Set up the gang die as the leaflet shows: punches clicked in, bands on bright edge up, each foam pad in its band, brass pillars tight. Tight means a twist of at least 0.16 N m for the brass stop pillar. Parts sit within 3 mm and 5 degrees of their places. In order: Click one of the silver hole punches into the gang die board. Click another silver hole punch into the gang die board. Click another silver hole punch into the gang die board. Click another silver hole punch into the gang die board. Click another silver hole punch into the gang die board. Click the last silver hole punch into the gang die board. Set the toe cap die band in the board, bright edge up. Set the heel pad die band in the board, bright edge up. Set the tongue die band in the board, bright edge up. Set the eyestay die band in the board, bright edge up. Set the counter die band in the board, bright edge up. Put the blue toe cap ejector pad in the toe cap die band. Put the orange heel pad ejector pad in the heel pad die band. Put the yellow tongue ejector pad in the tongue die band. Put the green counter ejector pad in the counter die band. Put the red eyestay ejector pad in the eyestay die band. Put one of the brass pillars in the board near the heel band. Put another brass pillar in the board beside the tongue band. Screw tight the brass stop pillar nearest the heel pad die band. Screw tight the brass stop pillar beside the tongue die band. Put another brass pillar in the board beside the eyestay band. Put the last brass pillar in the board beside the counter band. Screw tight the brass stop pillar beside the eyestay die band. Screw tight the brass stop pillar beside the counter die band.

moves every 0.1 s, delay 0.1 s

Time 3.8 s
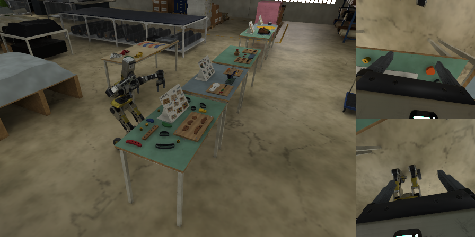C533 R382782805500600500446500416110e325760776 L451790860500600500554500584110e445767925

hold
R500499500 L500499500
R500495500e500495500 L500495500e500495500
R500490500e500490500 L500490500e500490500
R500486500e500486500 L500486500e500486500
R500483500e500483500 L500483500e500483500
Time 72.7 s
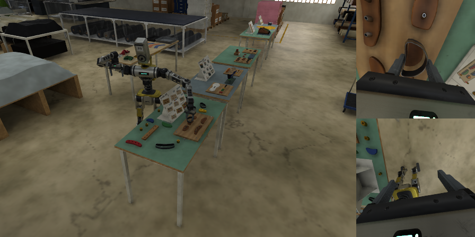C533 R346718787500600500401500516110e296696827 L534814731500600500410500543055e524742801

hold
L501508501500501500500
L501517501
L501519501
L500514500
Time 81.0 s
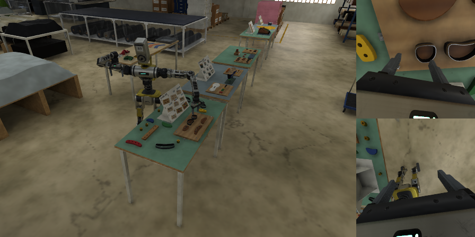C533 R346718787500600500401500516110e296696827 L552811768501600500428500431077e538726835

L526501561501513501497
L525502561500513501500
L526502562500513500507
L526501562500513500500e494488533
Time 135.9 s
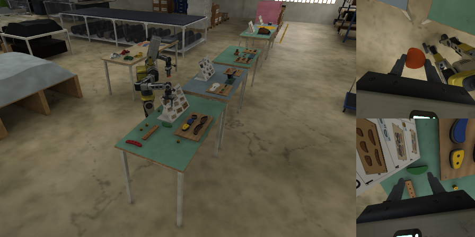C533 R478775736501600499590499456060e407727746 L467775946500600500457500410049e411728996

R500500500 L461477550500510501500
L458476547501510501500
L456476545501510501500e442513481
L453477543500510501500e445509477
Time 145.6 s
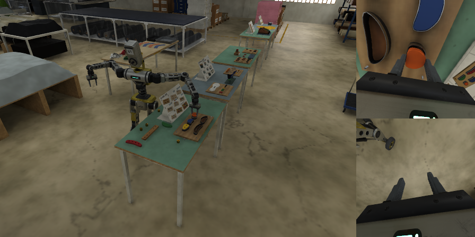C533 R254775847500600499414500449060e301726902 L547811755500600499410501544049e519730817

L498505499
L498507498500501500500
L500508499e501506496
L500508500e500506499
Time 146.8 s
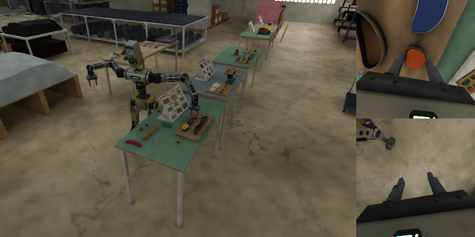C533 R254775847500600499414500449060e301726902 L547817755500600499410501545057e519732815

L497475498500497500500
L481482490500486500500
L463495480500474500505e501497495
L452502473500467501500e502500487
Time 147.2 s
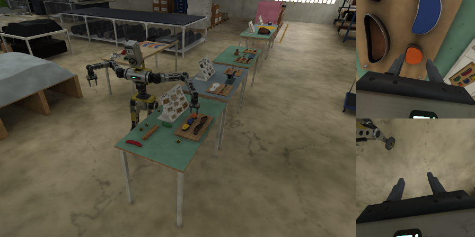C533 R254775847500600499414500449060e301726902 L541809752501600499405501531057e519729816

L448502471500465501500e503502480
L447502471501467500500e503502475
L446502471500469500500e502503471
L445502472500470500500
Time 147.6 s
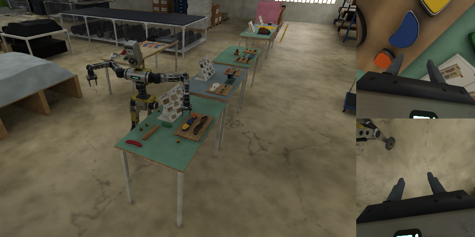C533 R254775847500600499414500449060e301727902 L519810739501600500402501483062e520730805

L445502474500470501500
L444502477500470501503
L443502479500471500500
L443503481500471500494
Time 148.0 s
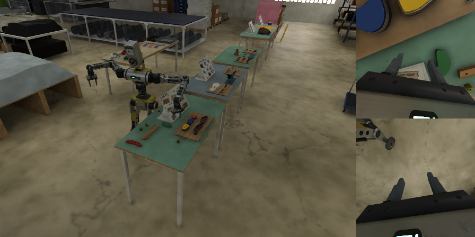C533 R254775847500600499414500449060e301727902 L494811729500600500419500442065e519731789

L445505484500473500500
L458510489500479500500
L472514494500486501500
L487510497499492501500
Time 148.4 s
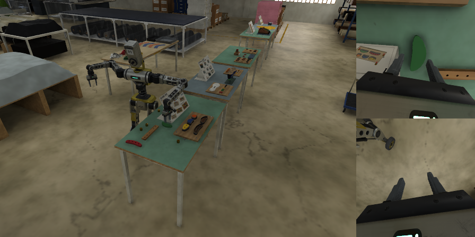C533 R254775847500600500414500449060e301727902 L474814722501600501443501418059e514732773

hold
L500500500500500500500
hold
L500502500
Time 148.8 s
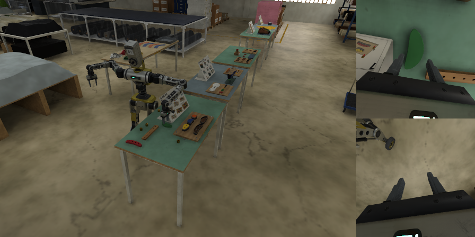C533 R254775847500600499414500449060e301727902 L472816722500600500447500415059e514733772

L502510500
L503519501
L503519501
L501514500
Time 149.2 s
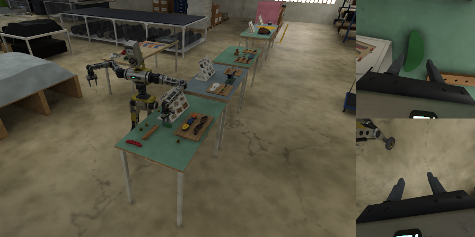C533 R254775847500600499414500449060e301727902 L472822722500600500447501415059e513733771

L500508500
L500503500500500500483
hold
hold
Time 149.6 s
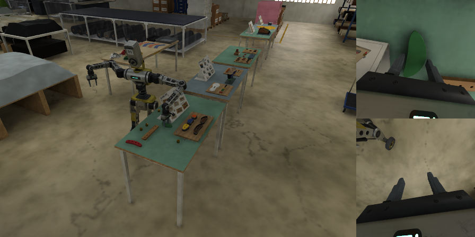C533 R254775847500600499414500449060e301727902 L473825722500600500447500415046e513734770

hold
L500498500500500500493
L500486500500500500504
L503472498
L516464490
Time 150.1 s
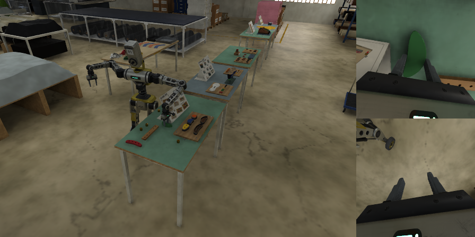C533 R254775847500600500414500449060e301727902 L473820722500600500447500415046e514733772

L531465483
L547473482500504500500
L558481485500510500500
Re500500501 L563490496500517500500e507501521
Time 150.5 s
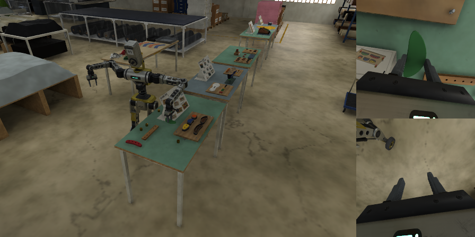C533 R254775847500600499414500449060e301727902 L488807715500600500443500418046e517731779

L565497508500524499500e506501525
L564502517499528499500e506501528
L563503522499531500500e505501527
L562504525500533500500e504501523
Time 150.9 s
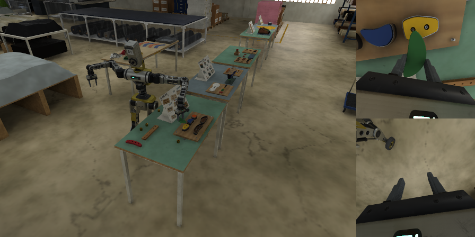C533 R254775847500600500414500449060e301726902 L516806720500600500418500443046e519732791

L561504526500533499500e502501519
L562504526500534499500e501502514
L562503525500535500500e500502506
L561503524500536500500e499502498
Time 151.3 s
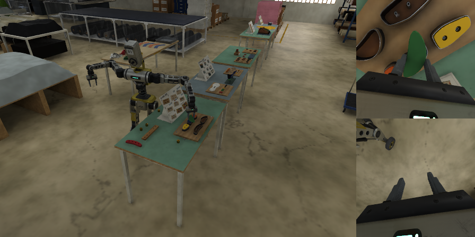C533 R254775847500600499414500449060e301726902 L543807731500600500401500490046e520732796

L558503522500536499500e498504491
L547506518500531499500
L534509513500523499500
L519507506500513499500
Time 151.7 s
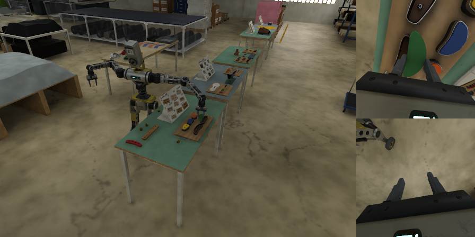C533 R254775847500600499414500449060e301726902 L566810740499600500407499536046e519734790

L507502501500505499500
hold
hold
L502502502
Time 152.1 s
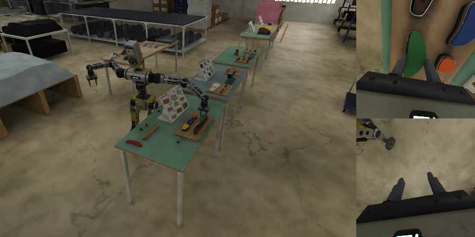C533 R254775847500600499414500449060e301726902 L569811741500600500410500544046e519734789

L505504503
L504504502
L501503500500501500500
L499505500
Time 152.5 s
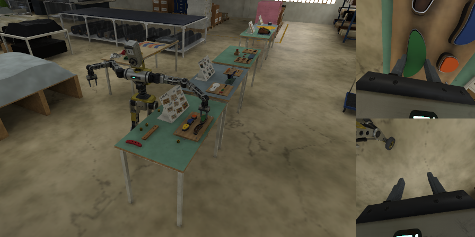C533 R254775847500600499414500449060e301726902 L571812742500600500410500544046e519735787

L500507500
L500508500
L500508500
L500506500
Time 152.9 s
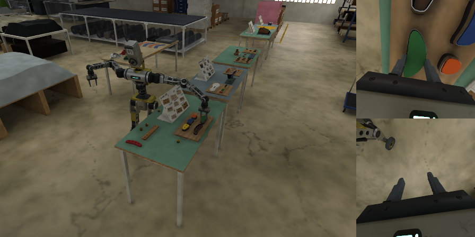C533 R254775847500600499414500449060e301726902 L570816742500600500410500544046e518735785

L500503500500500500515
L500501500500500500508
hold
hold
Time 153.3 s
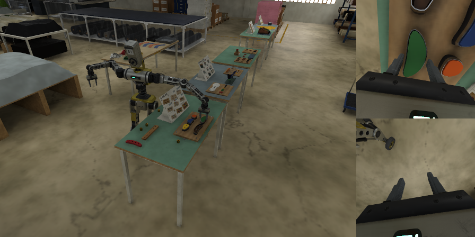C533 R254775847500600499414500449060e301726902 L570817742500600500410500544054e518735784

L500498500
L499486500
L496475499500501501500
L479481494500506500500
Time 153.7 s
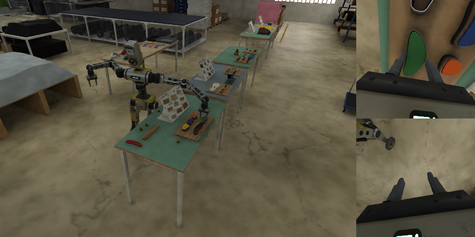C533 R254775847500600500414500449060e301726902 L570813742500600500410500544054e519734788

L459493487500512500495
L447498482500516500500
L442500480500517500500
L440500480500517500500e500499507
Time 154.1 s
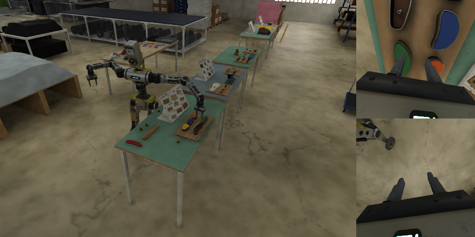C533 R254775847500600500414500449060e301726902 L549809735501600500422501563049e520731797

L439500480500518501500e500502500
L439500480500518501500
L439501480500518501500
L440501480500517500500
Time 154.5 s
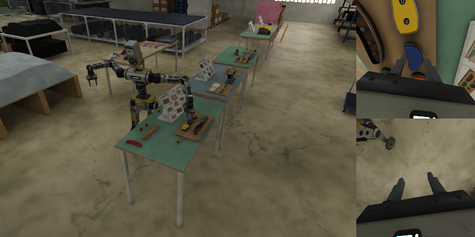C533 R254775847500600500414500449060e301726902 L526809727500600499439501579049e520731795

L440500480500517500500
L440500481500518501500
L440500481501518501500
L440500480500518500500
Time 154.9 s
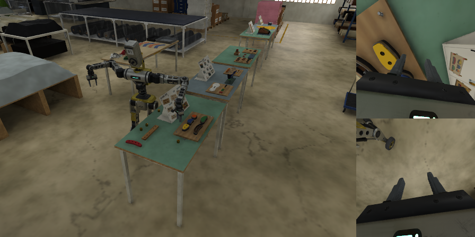C533 R254775847500600500414500449060e301726902 L500809718500600500462500593049e518731782

L440500480500517500500
L441500481500517501500
L441500480500518501500
L440500480500518500500e474499456
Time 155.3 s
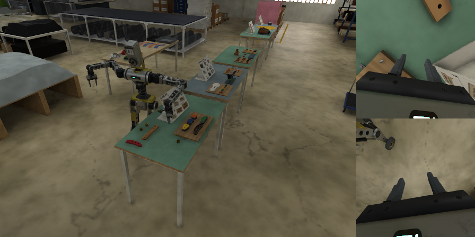C533 R254775847500600500414500449060e301726902 L473809710500600500488500599049e510732765

L440500480500517500500
L441499480500517500500
L443500482500517500500
L453501485499514501500
